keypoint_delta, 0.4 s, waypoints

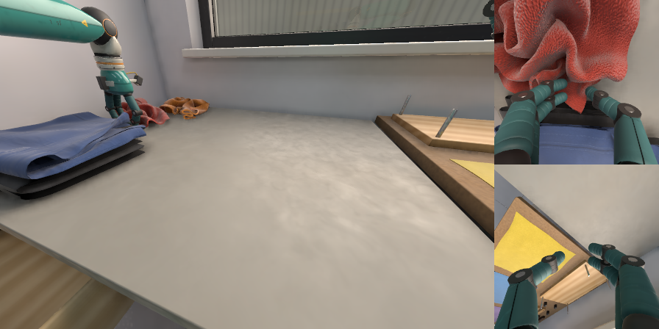R 269 -35 183, 10 97 22, -51 -14 85, 35, tips 0 -26 145, 12 26 147, -12 25 147. L -371 160 510, -7 100 2, 93 7 -37, 26, tips 0 22 146, 12 -22 146, -12 -21 146. Base. Head 14 32. Camera 979, 0 52 85, 100 0 0

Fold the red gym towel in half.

R500500500497500504502501496t500500500i500500500m500500500 L496501501488499506512501496t500492500i500506500m500506500 B500500500 E500500
